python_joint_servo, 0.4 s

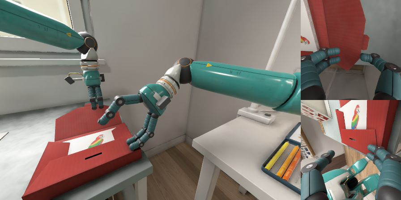R joints 70 34 -46 91 -75 73 -62, 406 71 812, -42 71 -56, 22 -52 -82, 81, tips 0 -49 146, 12 48 147, -12 49 146. L joints 102 56 -85 73 -83 77 68, 598 219 792, -4 -2 -100, 87 48 -4, 43, tips 0 29 128, 12 -31 131, -12 -31 131. Torso joints 402. Base. Head 0 20. Camera 191 0 970, 94 0 -34, 0 -100 0
right.servo_j([1.230, 0.593, -0.805, 1.587, -1.310, 1.281, -1.085])
right.gripper.move(0.081)
right.move_thumb(0.000, -0.049, 0.146)
right.move_index(0.012, 0.048, 0.147)
right.move_middle(-0.012, 0.049, 0.146)
left.servo_j([1.788, 0.969, -1.476, 1.279, -1.452, 1.344, 1.190])
left.gripper.move(0.043)
left.move_thumb(0.000, 0.029, 0.128)
left.move_index(0.012, -0.031, 0.131)
left.move_middle(-0.012, -0.031, 0.131)
torso.move(0.402)
base.move(0.000, 0.000, 0.000)
head.move(0.002, 0.348)

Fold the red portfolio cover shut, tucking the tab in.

right.servo_j([1.218, 0.590, -0.809, 1.574, -1.312, 1.281, -1.101])
right.gripper.move(0.095)
right.move_index(0.012, 0.065, 0.145)
right.move_middle(-0.012, 0.060, 0.146)
left.servo_j([1.706, 0.849, -1.445, 0.901, -1.339, 1.413, 0.881])
left.gripper.move(0.045)
left.move_thumb(0.000, 0.032, 0.129)
left.move_index(0.012, -0.032, 0.131)
